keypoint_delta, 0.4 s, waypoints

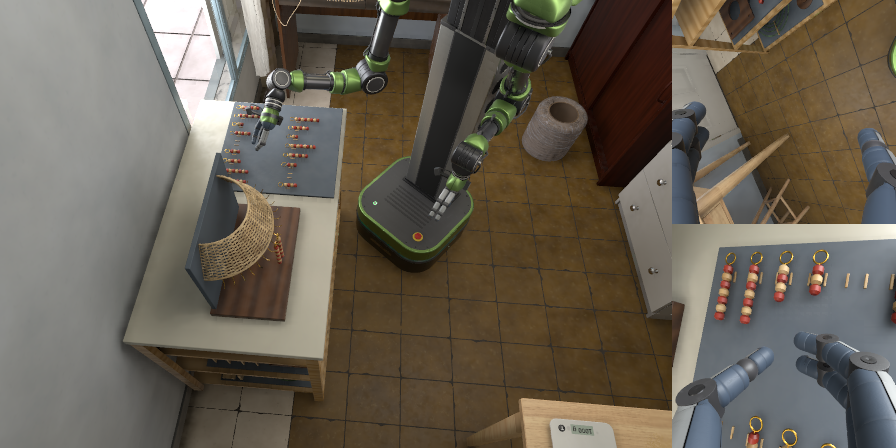R -280 1265 1074, -44 84 -31, -18 26 95, 18, tips 0 -18 145, 12 17 147, -12 17 146. L 368 1318 831, -32 85 -42, 51 53 68, 126, tips 0 75 145, 12 -74 147, -12 -74 146. Base. Camera 1340, 0 86 51, 100 0 0

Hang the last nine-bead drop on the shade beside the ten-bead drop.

R402500634582545567599529562t500500500i500500500m500500500 L500500500 B500500500
